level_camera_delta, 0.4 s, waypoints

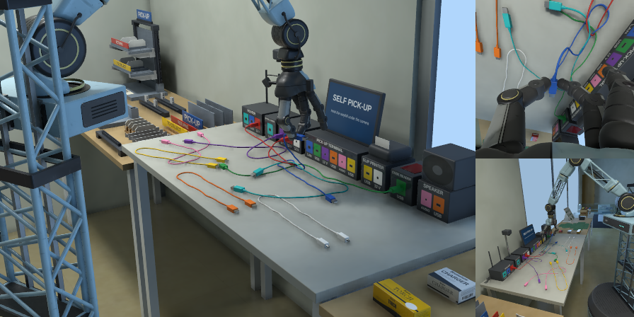R 147 539 1754, 5 100 -4, 66 -1 75, 10, tips 0 -19 175, 30 96 176, 0 14 177, -30 94 176. Base. Camera 705, -1 33 94, 100 4 0

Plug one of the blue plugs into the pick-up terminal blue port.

R477513592502418500490t500518493i500500500m500473487r500500500 B500500500
